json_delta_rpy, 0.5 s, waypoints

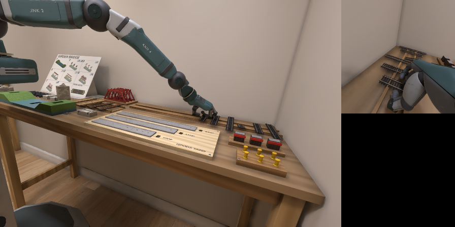R 396 -719 12, 50 -10 -86, -20 -98 0, 22, tips 16 21 106, 17 73 107, 7 44 75. Base. Camera -351 -683 226, 95 16 -27, 19 -98 8

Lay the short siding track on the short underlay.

{"arm": {"position": {"x": -1.0, "y": -0.8, "z": -4.4}, "rotation": {"roll": -0.3, "pitch": -0.3, "yaw": -0.2}, "grip": 0.19, "thumb": {"thumb_x": 1.0, "thumb_y": 5.0, "thumb_z": 0.0}, "index": {"index_x": 0.0, "index_y": -5.0, "index_z": 0.0}, "middle": {"middle_x": 0.0, "middle_y": 0.0, "middle_z": 0.1}}, "base": {"forward": -0.1, "left": 0.0, "turn_left": 0.0}}
